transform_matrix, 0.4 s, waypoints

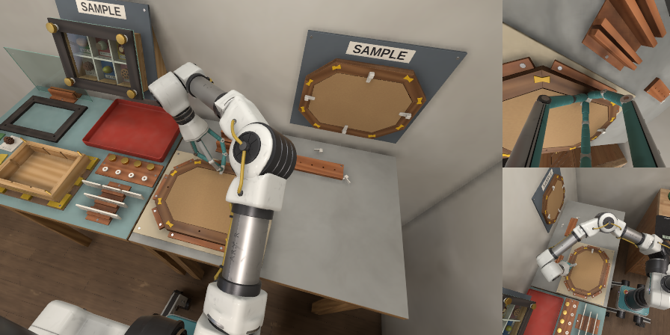R 603 -27 893, -10 -44 -89, 6 -90 44, 4, tips 0 -5 197, 10 4 199, -10 4 198. Base. Camera 186 -238 1583, 53 13 -84, 25 -97 1
matrix: 0.994 0.056 -0.098 0.603 0.006 -0.896 -0.444 -0.027 -0.113 0.440 -0.891 0.893; gripper: 0.004; thumb: 0.000 -0.005 0.197; index: 0.010 0.004 0.199; middle: -0.010 0.004 0.198
base: 0.000 0.000 0.000

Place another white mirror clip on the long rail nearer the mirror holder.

matrix: 0.994 0.047 -0.102 0.603 -0.003 -0.896 -0.443 -0.027 -0.112 0.441 -0.891 0.893; gripper: 0.007; thumb: 0.000 -0.006 0.197; index: 0.011 0.005 0.199; middle: -0.011 0.005 0.198
